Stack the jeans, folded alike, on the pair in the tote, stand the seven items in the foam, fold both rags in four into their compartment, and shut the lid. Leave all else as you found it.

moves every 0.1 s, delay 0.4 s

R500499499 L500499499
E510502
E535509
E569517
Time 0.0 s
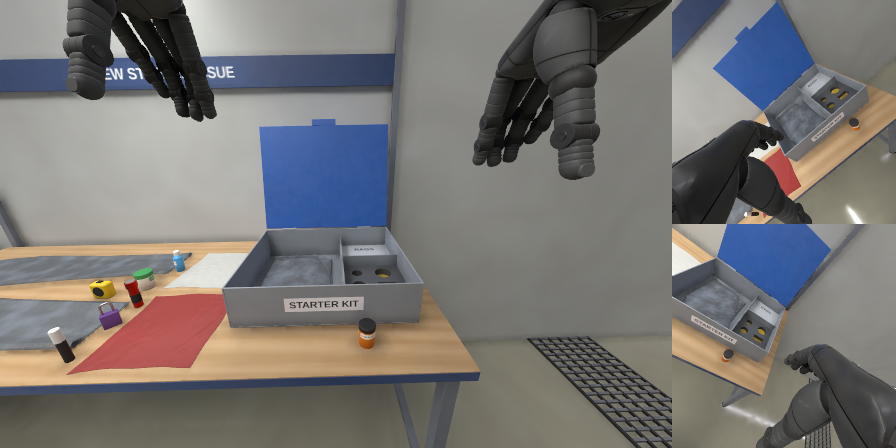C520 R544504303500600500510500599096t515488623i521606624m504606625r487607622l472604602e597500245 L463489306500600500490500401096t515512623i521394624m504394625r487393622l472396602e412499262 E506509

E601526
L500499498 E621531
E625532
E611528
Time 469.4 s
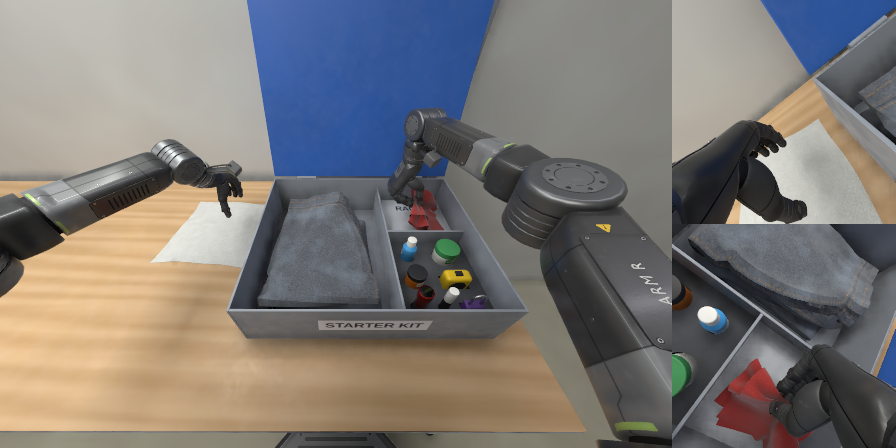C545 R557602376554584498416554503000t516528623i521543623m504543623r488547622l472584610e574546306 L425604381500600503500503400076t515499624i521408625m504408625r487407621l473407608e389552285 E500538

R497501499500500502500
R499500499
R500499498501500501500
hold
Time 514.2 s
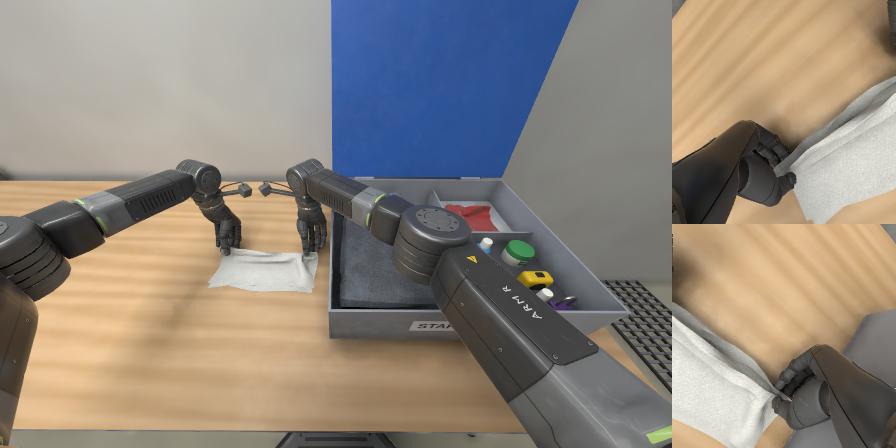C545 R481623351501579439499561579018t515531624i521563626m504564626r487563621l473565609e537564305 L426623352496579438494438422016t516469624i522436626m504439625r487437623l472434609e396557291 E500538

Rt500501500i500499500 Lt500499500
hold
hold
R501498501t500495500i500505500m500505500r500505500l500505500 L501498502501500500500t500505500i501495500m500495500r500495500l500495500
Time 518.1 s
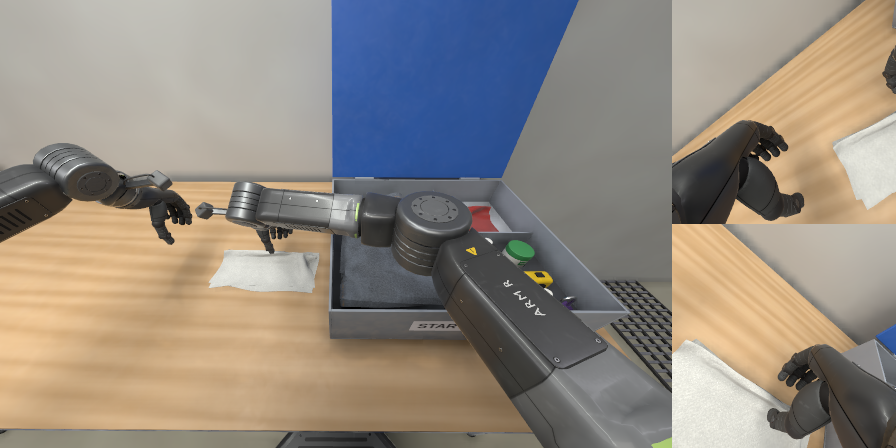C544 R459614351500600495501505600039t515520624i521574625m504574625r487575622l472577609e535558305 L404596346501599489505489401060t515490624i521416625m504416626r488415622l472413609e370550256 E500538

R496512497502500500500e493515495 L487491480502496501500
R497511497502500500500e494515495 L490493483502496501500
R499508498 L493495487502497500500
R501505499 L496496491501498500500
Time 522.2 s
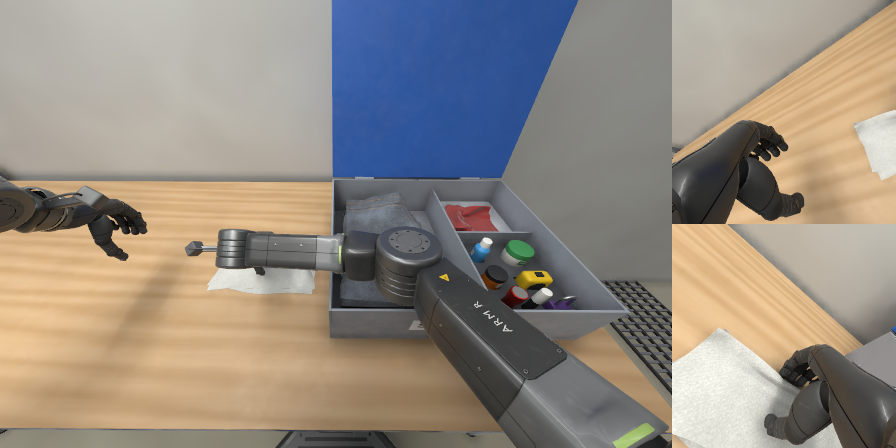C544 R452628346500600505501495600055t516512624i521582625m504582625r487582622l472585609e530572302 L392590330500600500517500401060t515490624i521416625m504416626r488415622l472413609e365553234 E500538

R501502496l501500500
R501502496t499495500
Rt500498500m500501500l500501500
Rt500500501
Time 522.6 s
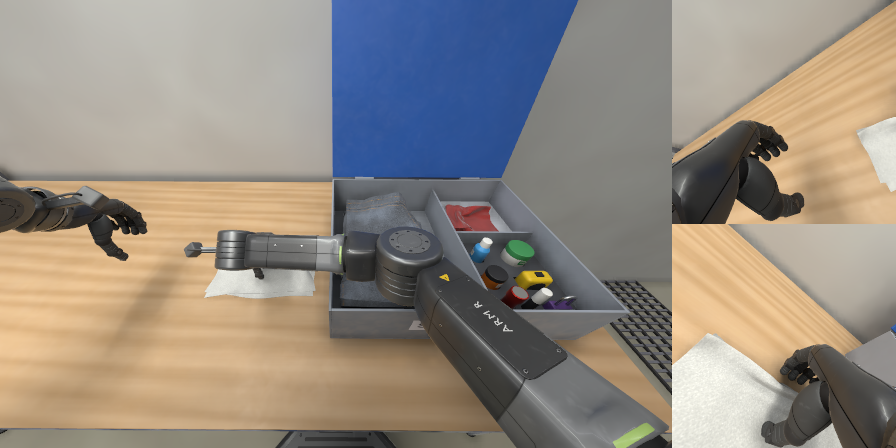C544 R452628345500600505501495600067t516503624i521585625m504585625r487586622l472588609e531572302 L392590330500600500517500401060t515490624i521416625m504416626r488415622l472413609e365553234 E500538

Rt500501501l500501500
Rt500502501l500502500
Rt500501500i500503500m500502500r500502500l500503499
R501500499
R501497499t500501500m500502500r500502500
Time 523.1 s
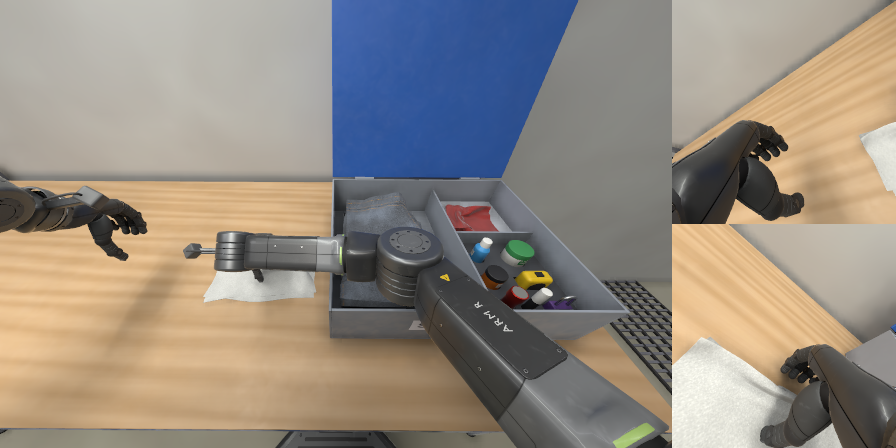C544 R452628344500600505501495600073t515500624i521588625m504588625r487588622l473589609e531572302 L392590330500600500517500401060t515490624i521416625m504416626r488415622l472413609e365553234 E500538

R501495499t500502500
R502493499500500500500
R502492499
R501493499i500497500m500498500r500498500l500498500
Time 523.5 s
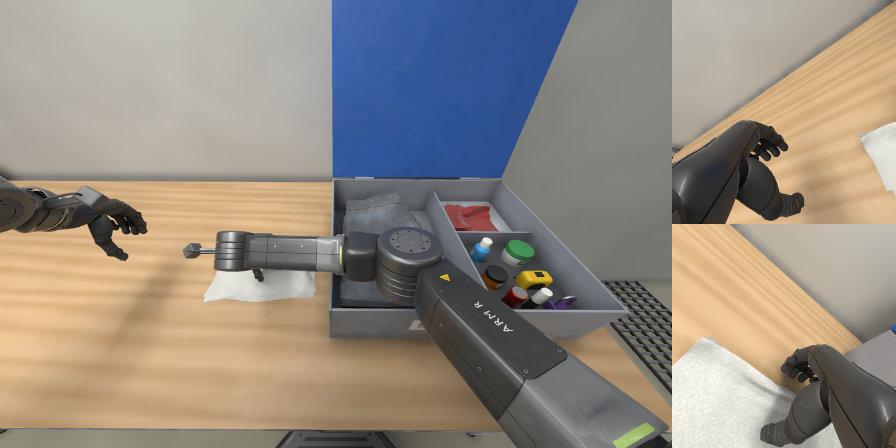C544 R452627344500600505501495600074t515501625i521590625m504590625r487590622l473591609e531572302 L392590330500600500517500401060t515490624i521416625m504416626r488415622l472413609e365553234 E500538

R500494499t500505500i500492500m500493500r500493500l500493501
R501495499t500511500i500487500m500488500r500488500l500489500
R501495498499499500500i500487500m500488500r500488500l499493499
R502496497t500510500i500495500m500495500r500495500
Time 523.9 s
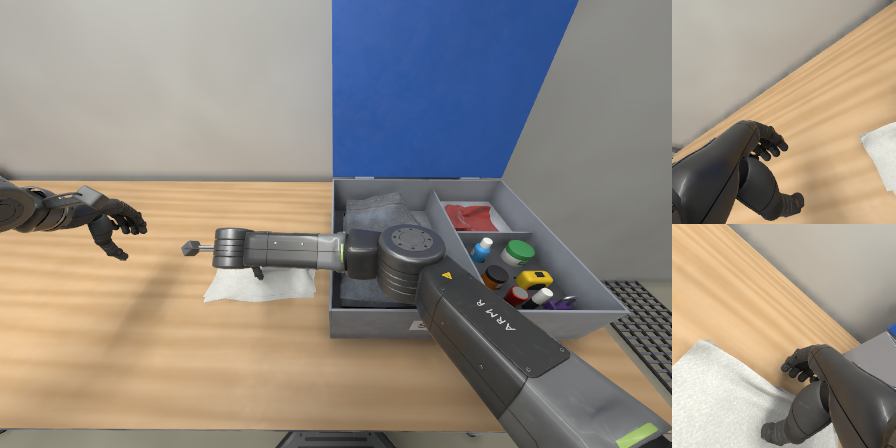C544 R453625344500600505501495600072t515503625i521590625m504590625r487591622l473591609e531571302 L392590330500600500517500401060t515490624i521416625m504416626r488415622l472413609e365553234 E500538

R503496495499499500500t500508500i500496500m500495500r500495500
R504496494499499500500t500507499i499496500m500498500l500498500
R504496494t500499500i500499500m500499500r500499500l500499500
R503497494500498500500t500503499i500499500m500499500r500499500l500498500
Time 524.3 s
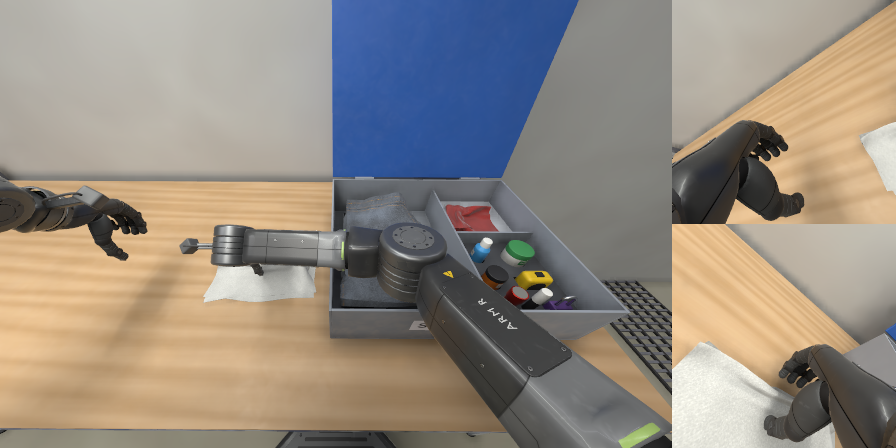C544 R453624343500600504500496600050t515512625i521577625m504578625r487578622l473578610e532570302 L392590330500600500517500401060t515490624i521416625m504416626r488415622l472413609e365553234 E500538

R503498494500498500500t501519496i500491498m500494499
R503499495499498500500t500504500i500498500m500499500
R503500496t500497501i500502501
R502500497499499500500
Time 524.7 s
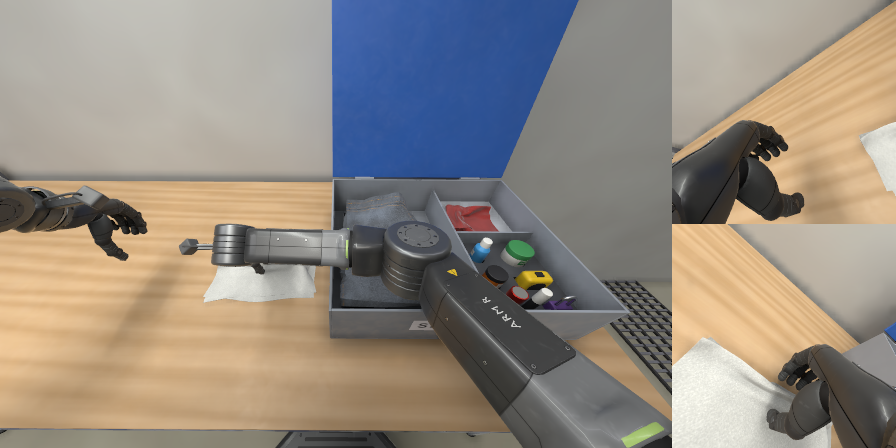C544 R454623342500600503499497600042t515518624i521574625m504576625r487576622l472578609e533570303 L392590330500600500517500401060t515490624i521416625m504416626r488415622l472413609e365553234 E500538

R502500498499499500500i500503500
hold
Rt500499500
hold
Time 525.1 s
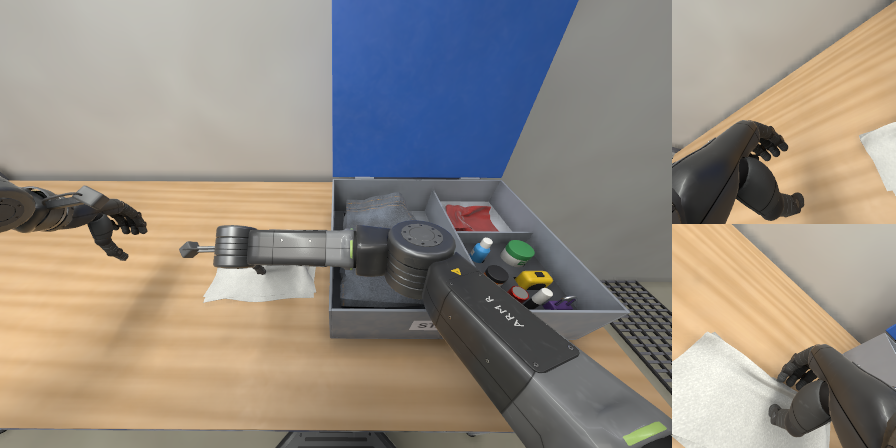C544 R454623340500600502496498600036t515523624i521573625m504574625r487575622l472577609e535570304 L392590330500600500517500401060t515490624i521416625m504416626r488415622l472413609e365553234 E500538

hold
R501501499
R501504499
R500505500
R500505500
R501505500
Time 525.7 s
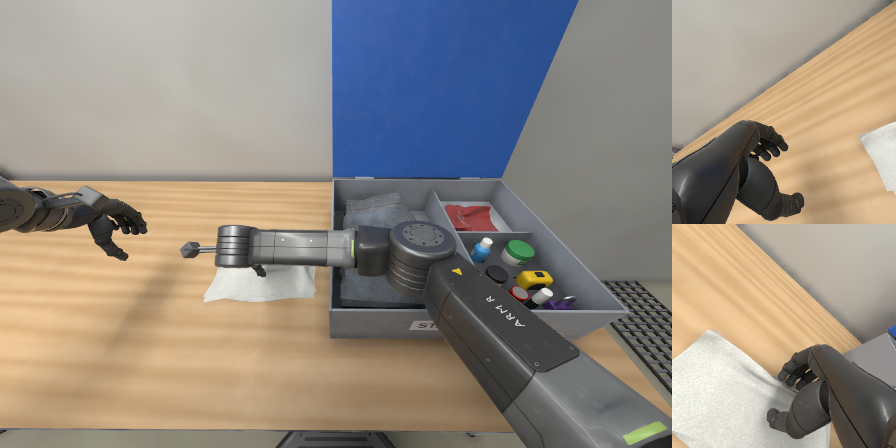C544 R455623340500600501496499600040t515520625i521574625m504575625r487575622l472577609e535570304 L392590330500600500517500401060t515490624i521416625m504416626r488415622l472413609e365553234 E500538

R501504499
R501502499
hold
hold
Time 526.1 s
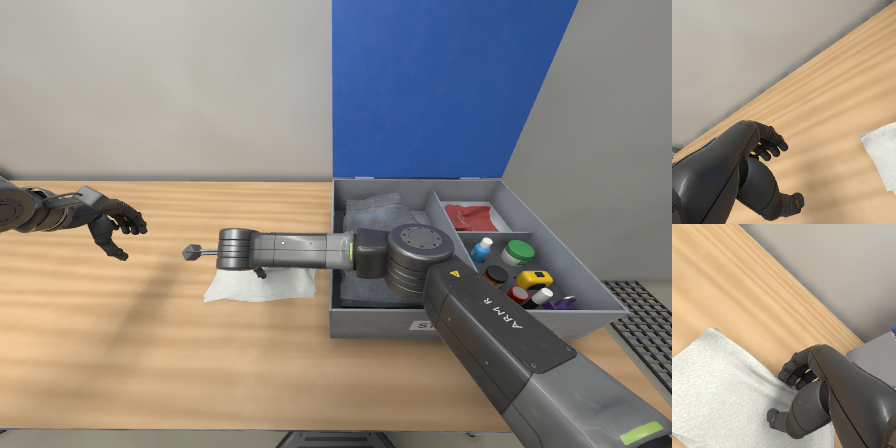C544 R454625340500600501496499600040t515520625i521574625m504575625r487575622l472577609e535572303 L392590330500600500517500401060t515490624i521416625m504416626r488415622l472413609e365553234 E500538

hold
R501500499
R501501499
R501503499
R501503499
R501503499
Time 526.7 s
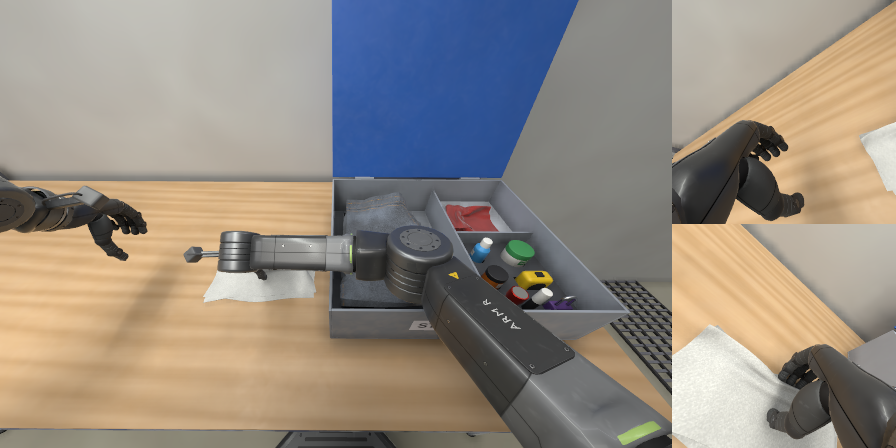C544 R454627340500600501496499600040t515520625i521574625m504575625r487575622l472577609e535572303 L392590330500600500517500401060t515490624i521416625m504416626r488415622l472413609e365553234 E500538

R501504499
hold
hold
R502503500
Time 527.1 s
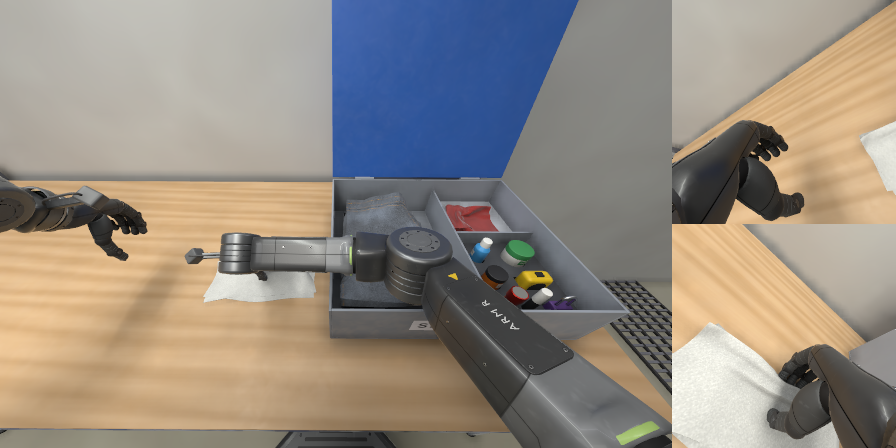C544 R454628340500600501496499600040t515520624i521574625m504575625r487575622l472577609e535573303 L392590330500600500517500401060t515490624i521416625m504416626r488415622l472413609e365553234 E500538

Rt501499500
L501499500
Rt501499500
hold
Rt501497501i500502501m500501501r500502500l500502500
R501503498m500502501
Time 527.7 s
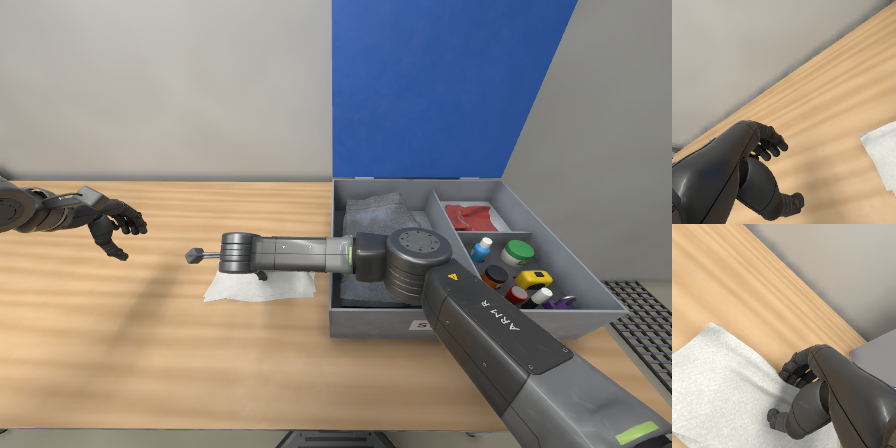C544 R454628340500600501495499600040t515520624i521574625m504575625r487575622l472577609e535573303 L392590330500600500517500401060t515490624i521416625m504416626r488415622l472413609e365553234 E500538

Rt501494501i500504501m500504501r500503500l500503500
R501503497m500504500
R502503496t501494500r500501500
R502504496t501491500i499504499m500505500r500502500l500503500
R502503496i499503499m500503500r500501500l500501500
R501503496t500488500i500506499m500506500r500503500l500503500
R501503496t500488500i500502500
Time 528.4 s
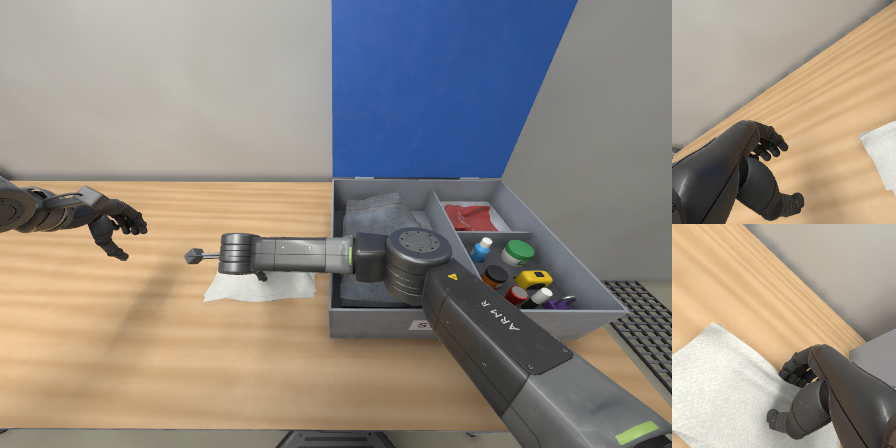C544 R454628340500600501496499600044t515519624i521577626m504577625r487578622l472580609e535573303 L392590330500600500517500401060t515490624i521416625m504416626r488415622l472413609e365553234 E500538

R501503496t500487500i501502500m500505500r500504500l500504500
R502503496t500489500i500501500m500502500r500504500l500504500
R502503496t500491500i500502500r500504500
R502503496t500492499i500503500m500501500r500504500l501501500
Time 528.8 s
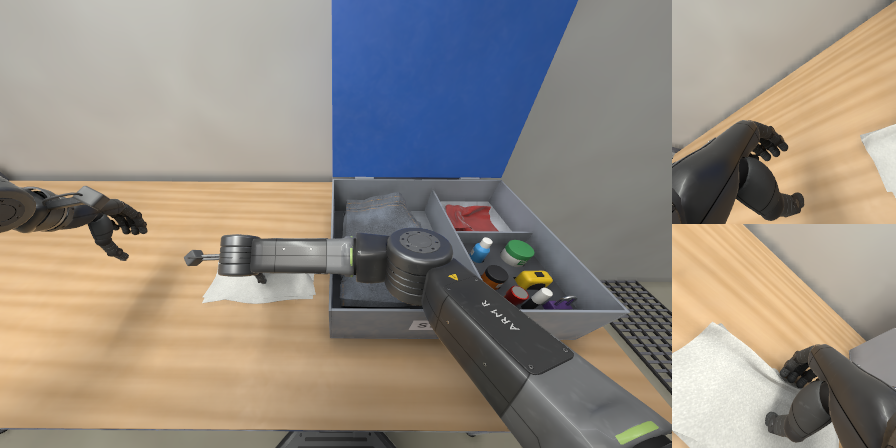C544 R454628339500600501496499600053t515514624i521582625m504582625r487580622l472582609e535573303 L392590330500600500517500401060t515490624i521416625m504416626r488415622l472413609e365553234 E500538

R501503496t500494500i500503500l501501500
R501503496t501497500m500501500
Rt501500500l500502500
Rt501502500
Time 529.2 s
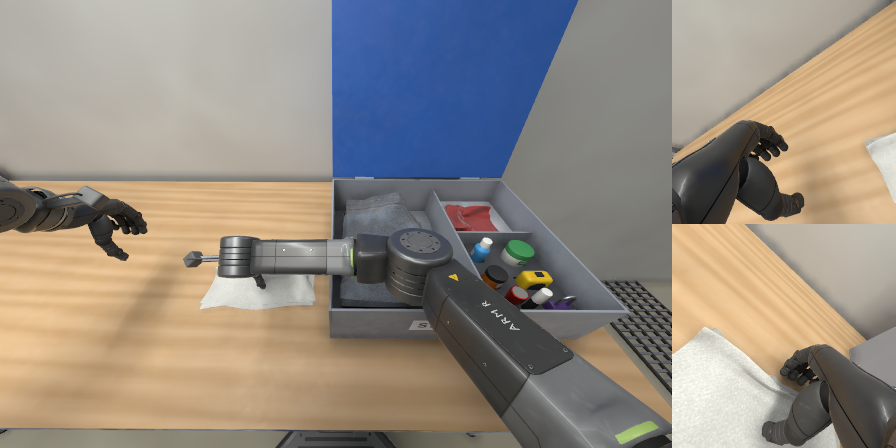C544 R454628338500600500495500600066t515504624i521584625m504585625r487585622l472587609e535574303 L392590330500600500517500401060t515490624i521416625m504416626r488415622l472413609e365553234 E500538

Rt501502500
Rt501503500
Rt501504501
R501501499t501500501i500504500m500504500r500504500l500504499
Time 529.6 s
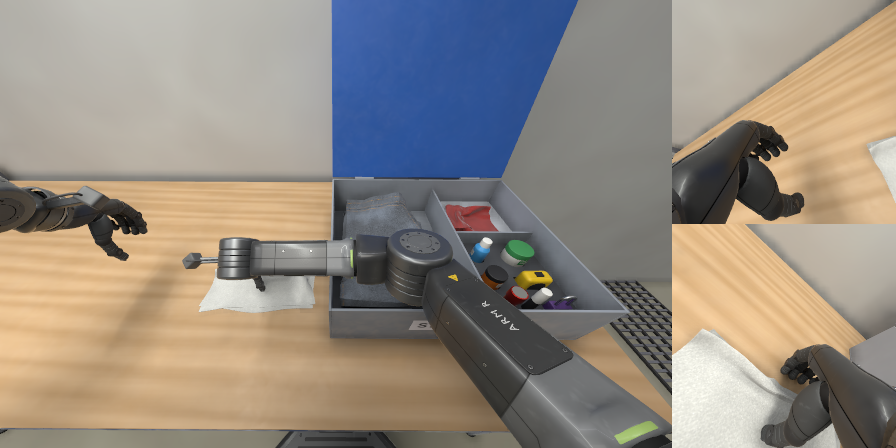C544 R454628337500600501496499600070t515501624i521586625m504587625r487587622l473588609e535574303 L392590330500600500517500401060t515490624i521416625m504416626r488415622l472413609e365553234 E500538

R502498499500499500500t501500501
R502494499m500504500
R501488499501498500500m500501500
R500485499501497500500t500501500
R501486499501496500500
R501489498501493500500t499501500
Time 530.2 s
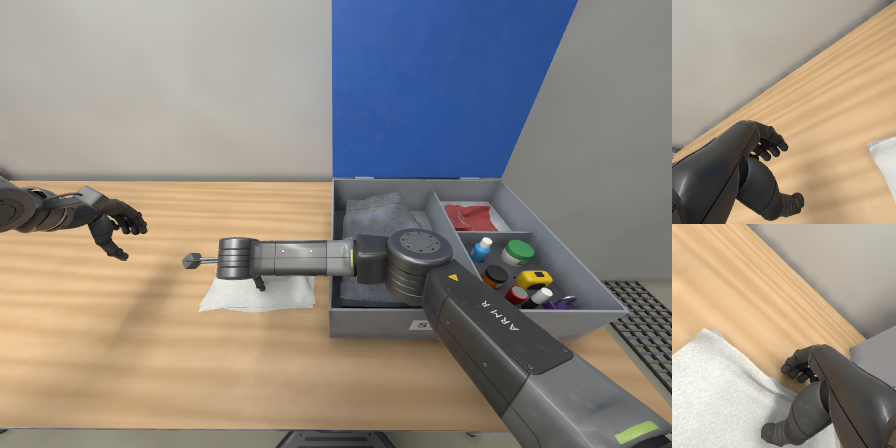C544 R454628337500600500495500600072t515503625i521589625m504590625r487589622l472592608e535574303 L392590330500600500517500401060t515490624i521416625m504416626r488415622l472413609e365553234 E500538

R501491498500488501500
R501494497500485501500
R501495496500483500500
R500496494500484500500e511494504
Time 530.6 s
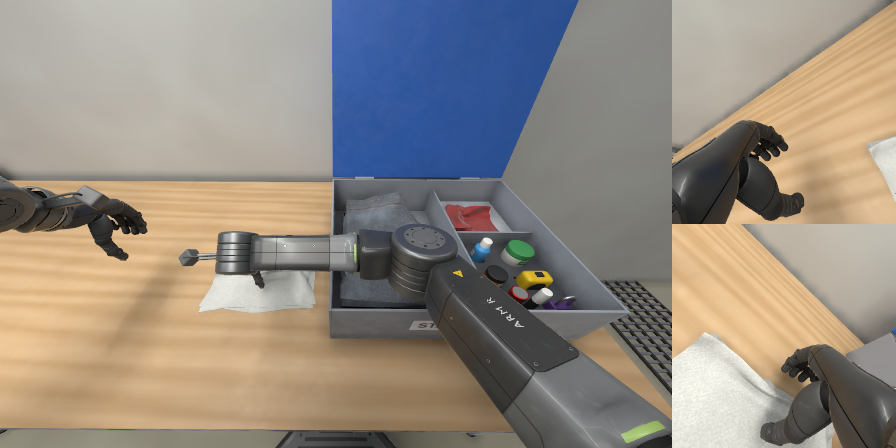C544 R455623337500600501491499600073t516503625i521590625m504591625r487590622l472593608e537572304 L392590330500600500517500401060t515490624i521416625m504416626r488415622l472413609e365553234 E500538

R500496494500484500500e511495503
R500496494501484501500e511496503
R499496494500483501500e510499502
R500498494500484500500
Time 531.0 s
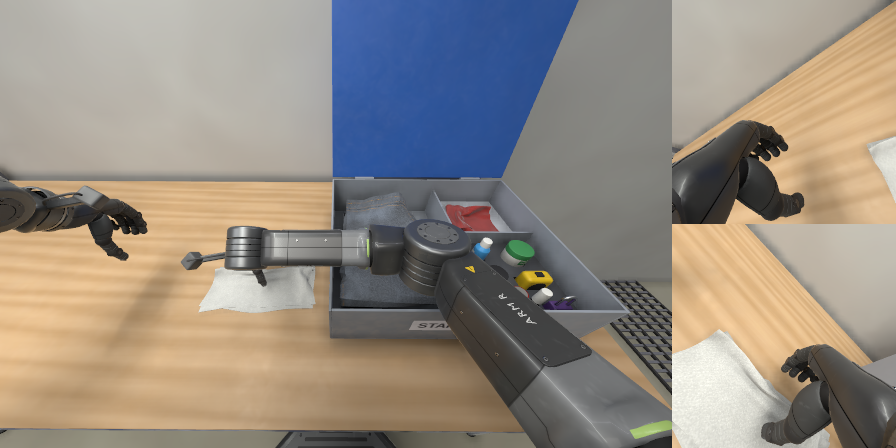C544 R454621336500600501472499596072t515503625i521590625m504591625r487590622l472593608e542571305 L392590330500600500517500401060t515490624i521416625m504416626r488415622l472413609e365553234 E500538

R500498493500484500500
R500498494500484500500
R500498495500484501500
R501499495500484501500
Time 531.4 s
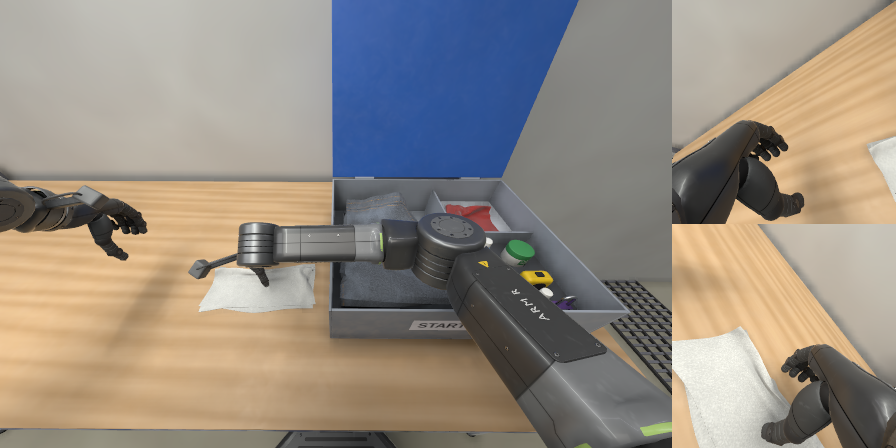C544 R454620334499600502453498588072t515503625i521590625m504591625r487590622l472593608e547569307 L392590330500600500517500401060t515490624i521416625m504416626r488415622l472413609e365553234 E500538

R501499495500484500500
R500499494500484500500
R500499495500484500500
R501500495500484501500e504497501
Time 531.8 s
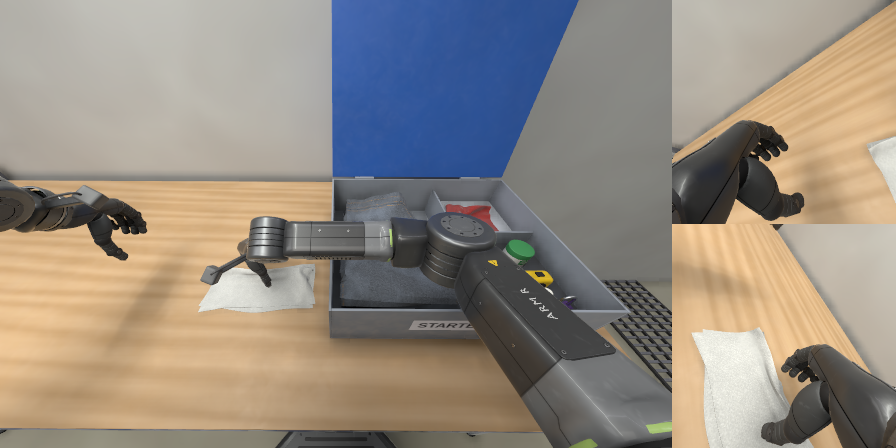C544 R453619331499600501432498573072t515503625i521590625m504591625r487590622l472593608e551569307 L392590330500600500517500401060t515490624i521416625m504416626r488415622l472413609e365553234 E500538

R501500495500484501500
R502500496500484500500
R501501496500484500500
R501501496500484501500
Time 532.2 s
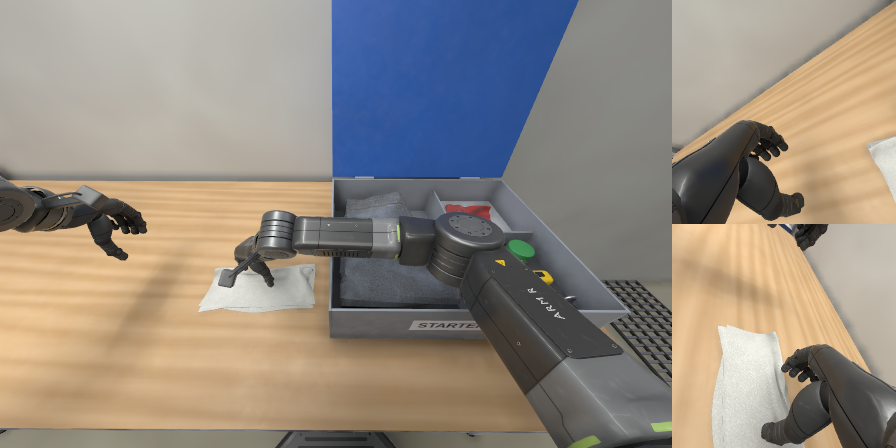C544 R453619329499600501417498556072t515503625i521590625m504591625r487590622l472593608e553569307 L392590330500600500517500401060t515490624i521416625m504416626r488415622l472413609e365552234 E500538

R501502496500484501500
R501501496500484500500
R501502497500484500500
R501504497500486500500
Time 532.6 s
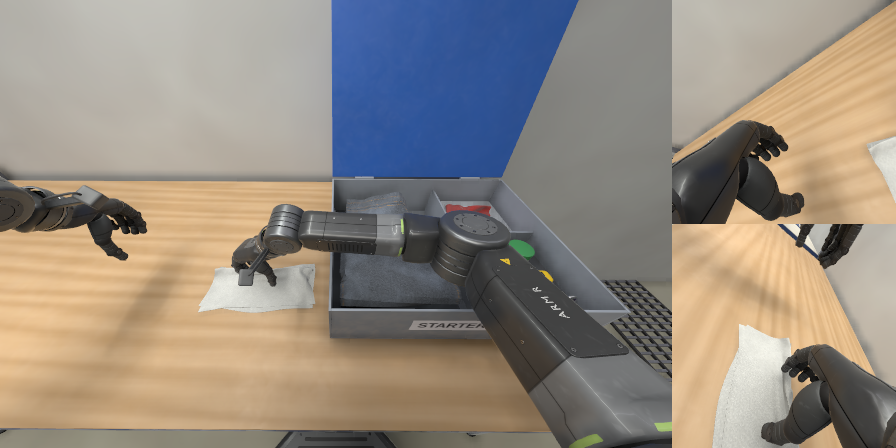C544 R453620328498600501407498535072t515503625i521590625m504591625r487590622l472593608e555568307 L392590330500600500517500401060t515490624i521416625m504416626r488415622l472413609e365553234 E500538

R501508498500490500500
R501509498501493500500
R501508498501495500500
R501504499500497500500
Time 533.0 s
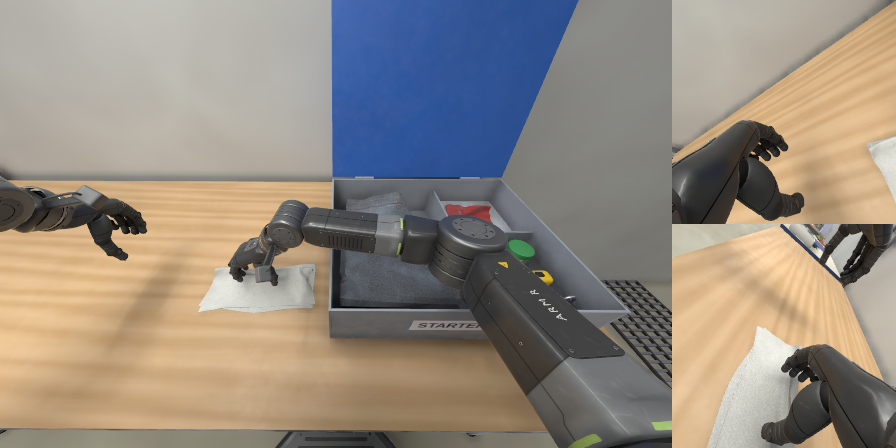C544 R453621327497600500401497516072t515503625i521590625m504591625r487590622l472593608e554571307 L392590330500600500517500401060t515490624i521416625m504416626r488415622l472413609e365552234 E500538

hold
R500499499
hold
R501499499
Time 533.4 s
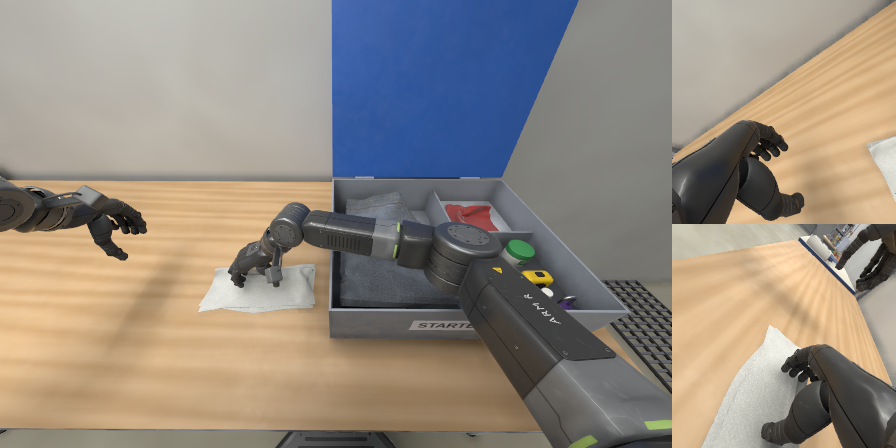C544 R453625326497600500400497502072t515503625i521590625m504591625r487590622l472593608e553574306 L392590330500600500517500401060t515490624i521416625m504416626r488415622l472413609e365553234 E500538

hold
R502500500
R502500500501499500500
R503501500
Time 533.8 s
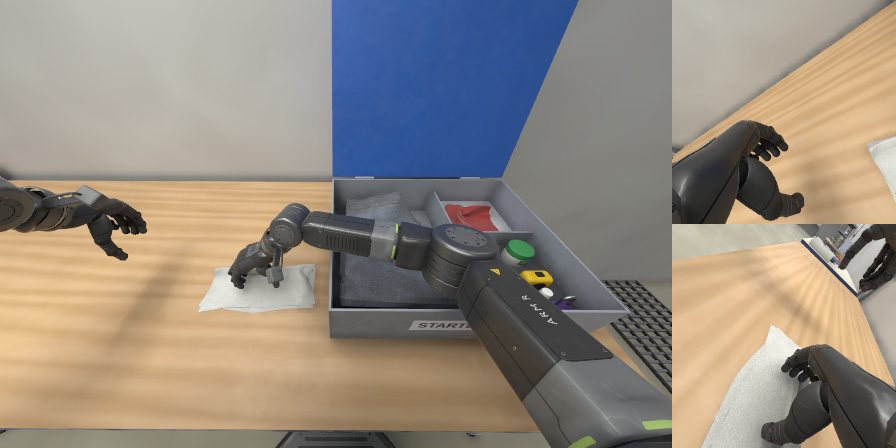C544 R453625326497600500400497501072t515503625i521590625m504591625r487590622l472593608e553574306 L392590330500600500517500401060t515490624i521416625m504416626r488415622l472413609e365553234 E500538

R503501500500499500500
R502500500500499500500
R501499499
hold
hold
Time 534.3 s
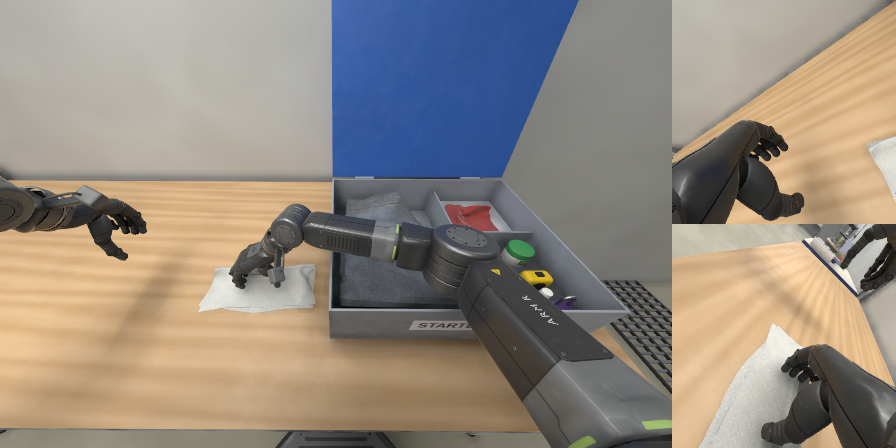C544 R453626327498600500400498500072t515503625i521590625m504591625r487590622l472593608e553574306 L392590330500600500517500401060t515490624i521416625m504416626r488415622l472413609e365553234 E500538

hold
R501500500
R501501500
R501503499
R501503498
R501503499
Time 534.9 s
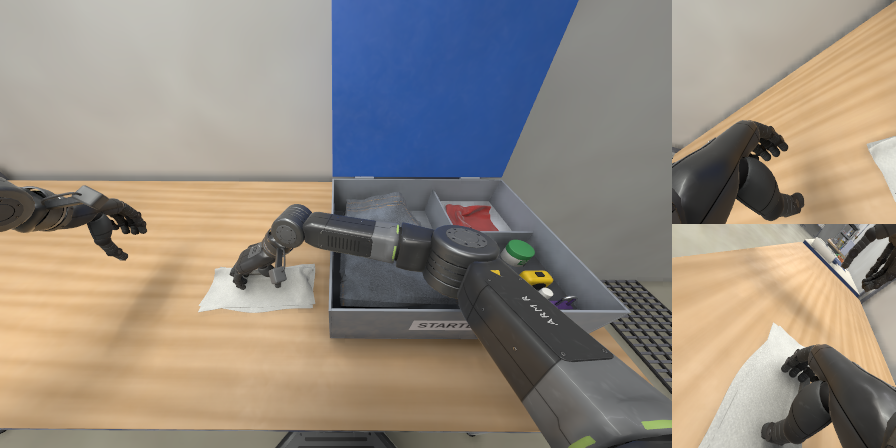C544 R454626327498600500400498499072t515503625i521590625m504591625r487590622l472593608e553575306 L392590330500600500517500401060t515490624i521416625m504416626r488415622l472413609e365553234 E500538

R501503499
R501504499
hold
hold
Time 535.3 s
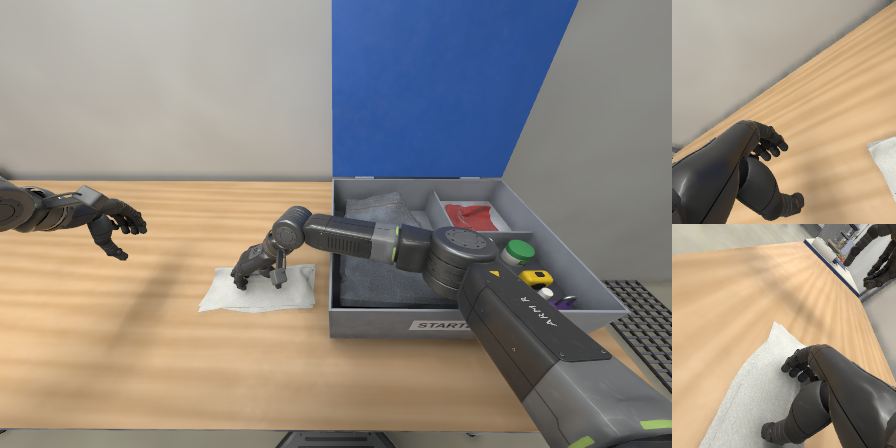C544 R454627327498600500400498499072t515503625i521590625m504591625r487590622l472593608e553575306 L392590330500600500517500401060t515490624i521416625m504416626r488415622l472413609e365553234 E500538

Rt501502499
hold
Rt501502500
Rm500499500
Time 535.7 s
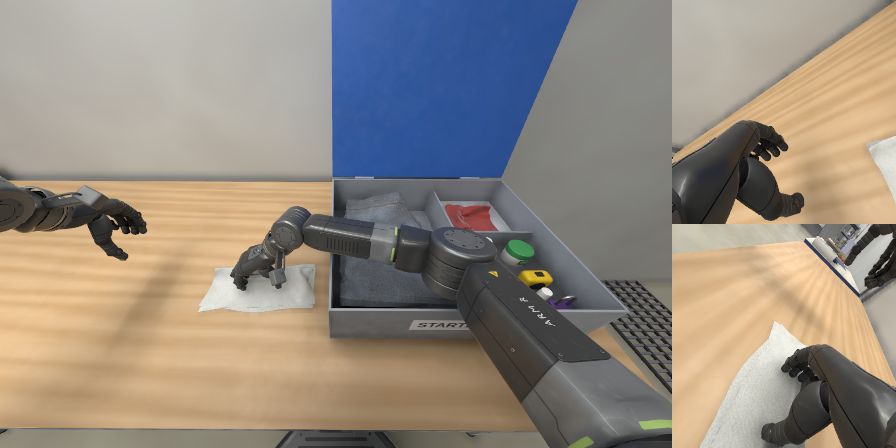C544 R454628327498600501400498499073t514502625i521590625m504591625r487590622l472593608e553576306 L392590330500600500517500401060t515490624i521416625m504416626r488415622l472413609e365553234 E500538

Rt501506500i500497500m500497500r500497500l500498501
Rt501508500i500494500m500495500r500495500l500496501
Rm500495500l500496501
Rt500508501i500494500m500495500r500495500l500494500
Ri500495500m500495500r500495500l500495500
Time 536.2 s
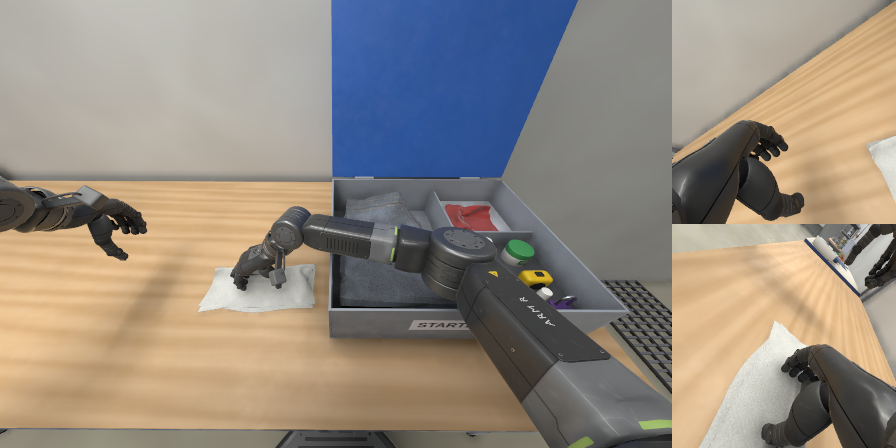C544 R454628327498600501400498499073t515502624i521590625m504591625r487590622l472593608e553576306 L392590330500600500517500401060t515490624i521416625m504416626r488415622l472413609e365553234 E500538

Rt500507501i500495500m500495500r500495500l500495500
Ri500495500m500495500r500495500l500495500
Rt500506500i500495500m500495500r500495500l500495500
Ri500495500m500495500r500495500l500495500
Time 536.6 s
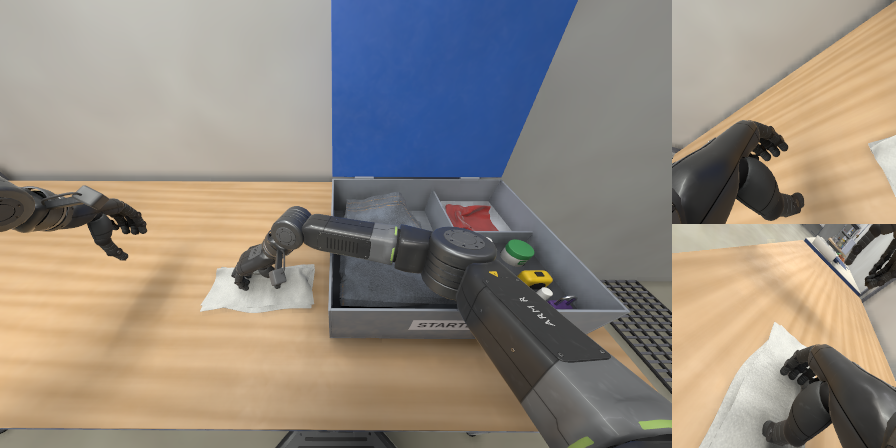C544 R454628327498600501400498499064t515505624i521583625m504586625r487584622l473586609e553576306 L392590330500600500517500401060t515490624i521416625m504416626r488415622l472413609e365553234 E500538

Ri500495500m500495500r500495500l500495500
Rt501506500i500495500m500495500r500495500l500495500
Rt501506500i500495500m500495500r500495500l500495500
Rt501507500i500495500m500495500r500495500l500495500
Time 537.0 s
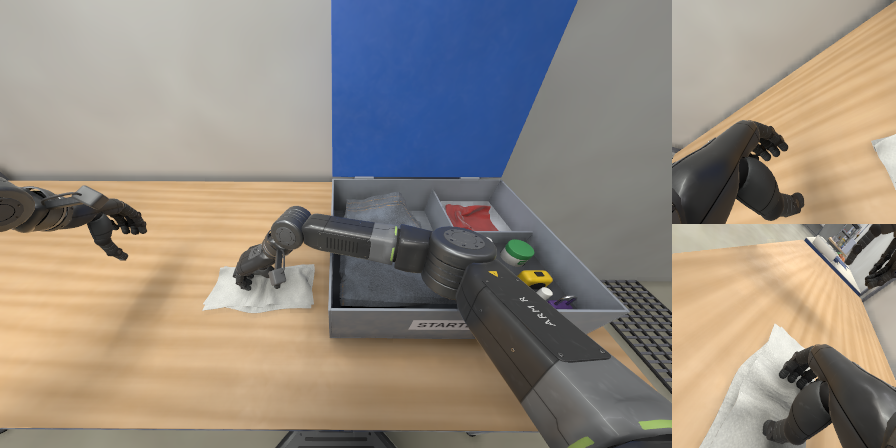C544 R454628327499600501400499499058t515506624i521578625m504581625r487579622l472580609e553575306 L392590330500600500517500401060t515490624i521416625m504416626r488415622l472413609e365553234 E500538

Ri500495500m500495500r500495500l500495500
Rt500507500i500495500m500495500r500495500l500495500
Rt500507500i500495500m500495500r500495500l500495500
Rt500508500i500495500m500495500r500495500l500495500
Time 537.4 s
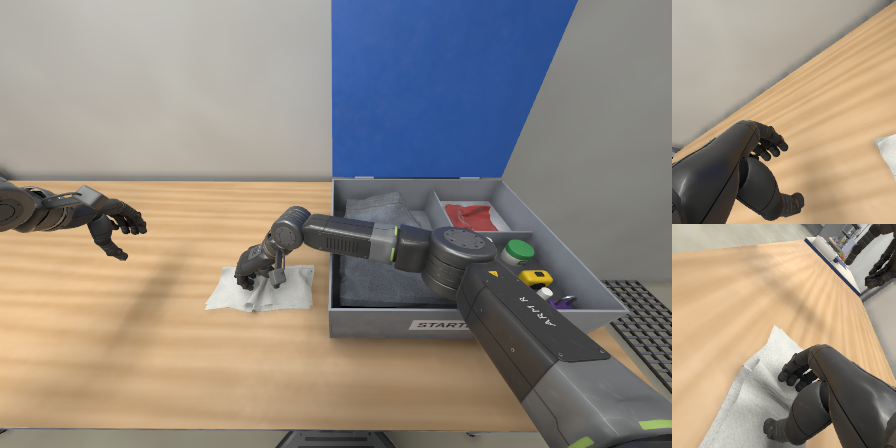C544 R454628327498600501400498499050t515508624i521572625m504574625r487572622l472574609e553575306 L392590330500600500517500401060t515490624i521416625m504416626r488415622l472413609e365553234 E500538

Ri500495500m500495500r500495500l500495500
Rt501508500i500495500m500495500r500495500l500495500
Rt501508500i500495500m500495500r500495500l500495500
Rt501508500i500495500m500495500r500494500l500495500
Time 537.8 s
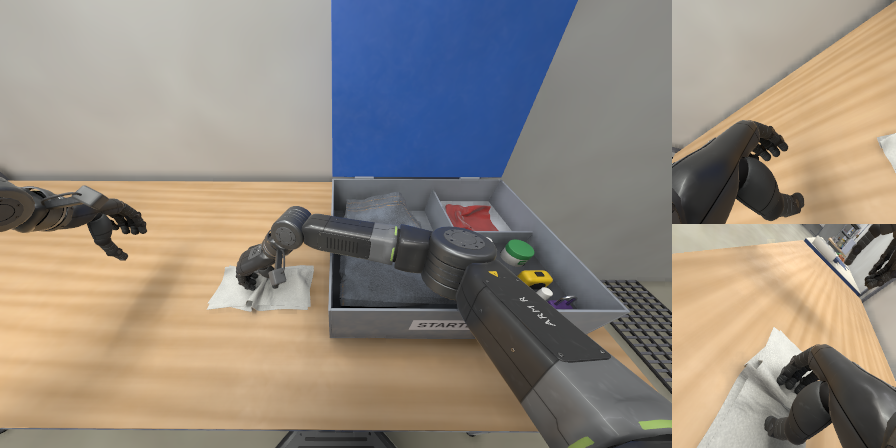C544 R454628327498600501400498499041t514511624i521566625m504568625r487566622l472567609e553575306 L392590330500600500517500401060t515490624i521416625m504416626r488415622l472413609e365553234 E500538

R501503499t501508500i500495500m500495500r500494500l501495500
Rt501508500i500494500m500495500r500494500l501495500
Rt500508500i500494500m500495500r500494500l500495500
Rt500508500i500494500m500495500r500494500l500495500
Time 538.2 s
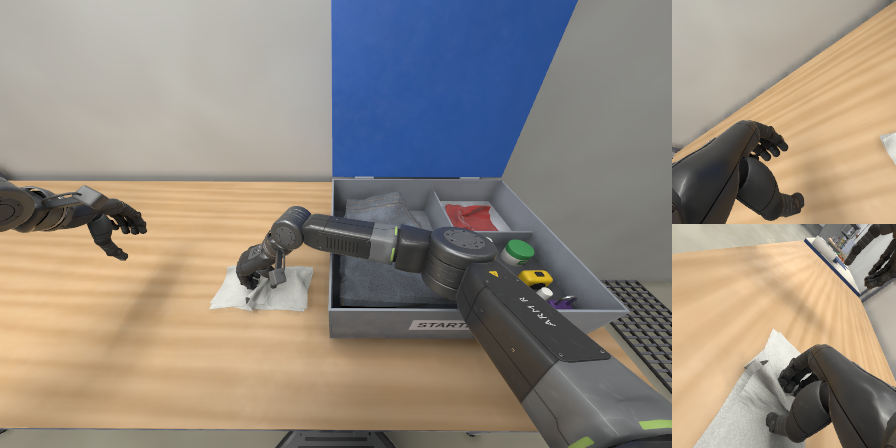C544 R454628327498600501400498499032t514515624i521561626m504563625r487560622l472562609e553576306 L392590330500600500517500401060t515490624i521416625m504416626r488415622l472413609e365553234 E500538

Rt500508500i500494499m500495500r500494500l500495500
Rt500509500i500493499m500495500l500495500
Rt501509500m500495500
Rt501509500m500495500
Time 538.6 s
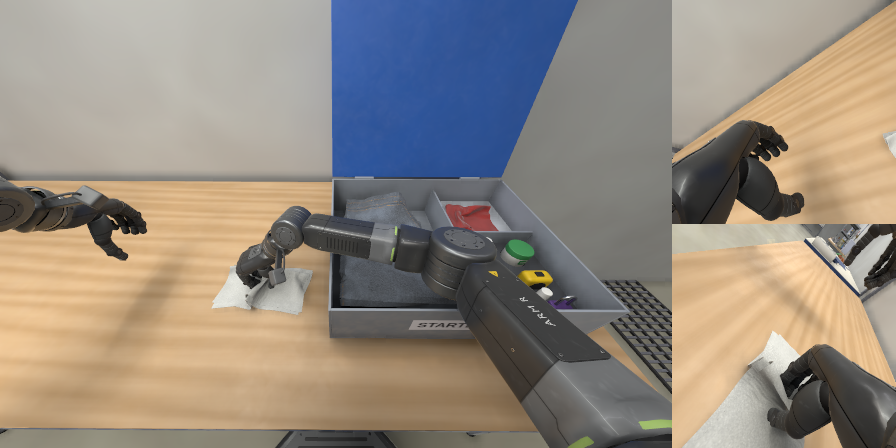C544 R453628327498600501400498499019t515521625i521554626m504556625r487553622l472555609e553575306 L392590330500600500517500401060t515490624i521416625m504416626r488415622l472413609e365553234 E500538

Rt501514497i500495498m500497498
Rt504533487i498486493m501492495
Rt507547474i497478487m501487492
R501503499t508550470i496475485m501486493
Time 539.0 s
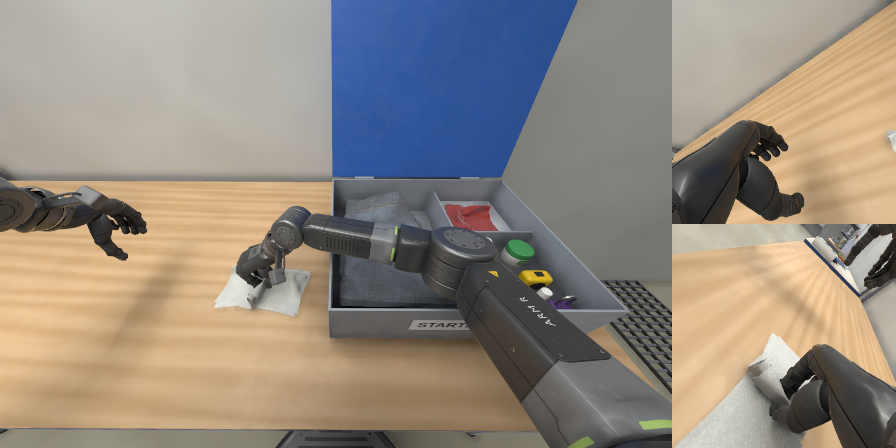C544 R453627327498600501400498499006t514528625i521547624m504550626r487548622l472550609e553575306 L392590330500600500517500401060t515490624i521416625m504416626r488415622l472413609e365553234 E500538

hold
hold
Rt508549470m501486492
hold
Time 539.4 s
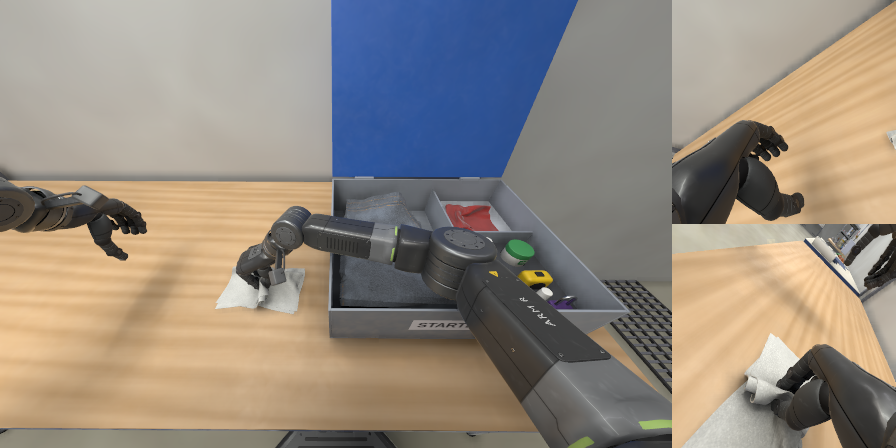C544 R453628327498600501400498499000t515533624i522546624m505547624r487548622l472549609e553576306 L392590330500600500517500401060t515490624i521416625m504416626r488415622l472413609e365553234 E500538

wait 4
R502500499
R502496499
R502490500
R501484500499500500500
R501480499t509548470
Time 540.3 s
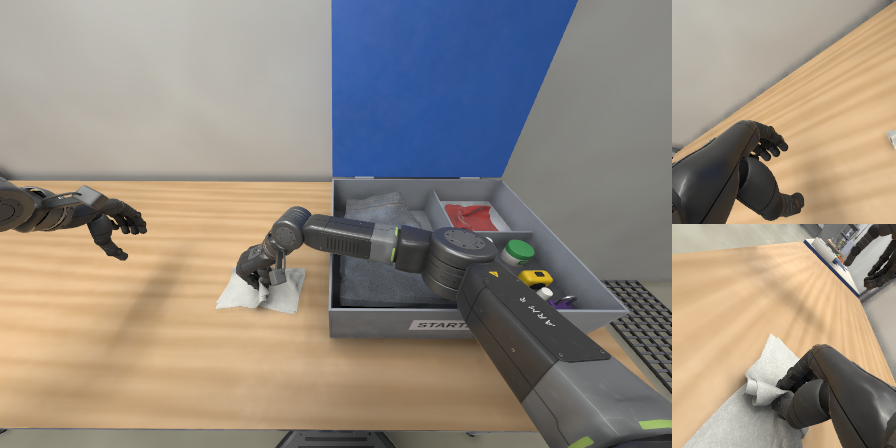C544 R453628327497600501400497499000t514534624i521547625m504547625r487548622l472549609e553576306 L392590330500600500517500401060t515490624i521416625m504416626r488415622l472413609e365553234 E500538

R501478498
R501477499
R500476499500501499500
R501476499
